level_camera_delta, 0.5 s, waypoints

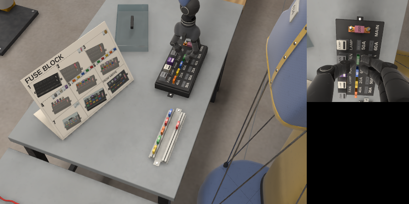R 142 1161 1099, 0 100 0, 93 0 -36, 15, tips 0 -19 176, 15 18 178, -15 18 178. Base. Camera 1251, 0 81 58, 100 0 0

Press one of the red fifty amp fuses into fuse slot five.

R490485424500499500507t500496500i500503500m500503500 B500500500
